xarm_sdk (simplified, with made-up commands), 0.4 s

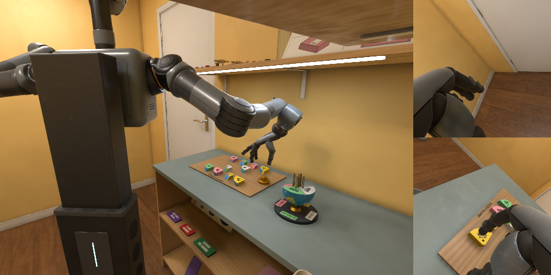R 181 -573 171, -7 -4 -100, 58 81 -7, 87, tips 17 22 124, 28 96 125, 6 153 101, -17 98 121. L 416 444 463, 0 -1 -100, -100 -1 0, 96, tips 17 13 122, 29 -106 123, 6 -107 125, -18 -107 121. Base. Camera -666 -384 495, 97 7 -25, 6 -100 -1
right.set_servo_cartesian([180.9, -572.6, 170.9, -175.9, -2.2, 144.1])
right.set_gripper_position(766)
right.move_thumb(17.1, 21.7, 123.8)
right.move_index(28.1, 96.3, 124.7)
right.move_middle(5.6, 153.2, 101.3)
right.move_ring(-17.2, 98.1, 121.1)
left.set_servo_cartesian([416.1, 443.9, 463.0, 179.8, -0.6, -89.6])
left.set_gripper_position(850)
left.move_thumb(16.9, 12.7, 122.0)
left.move_index(29.1, -106.0, 123.5)
left.move_middle(5.6, -106.9, 124.6)
left.move_ring(-18.0, -107.0, 121.0)
base.move(0.0, 0.0, 0.0)

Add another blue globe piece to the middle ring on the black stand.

right.set_servo_cartesian([255.0, -523.9, 95.8, -176.2, -2.2, 128.7])
right.set_gripper_position(769)
right.move_thumb(16.8, 21.1, 123.9)
right.move_index(28.4, 96.2, 124.8)
right.move_middle(5.6, 153.3, 101.2)
right.move_ring(-17.4, 99.0, 121.9)
left.set_servo_cartesian([416.4, 443.5, 463.0, 179.8, -0.6, -89.6])
base.move(-0.1, 0.0, 0.0)
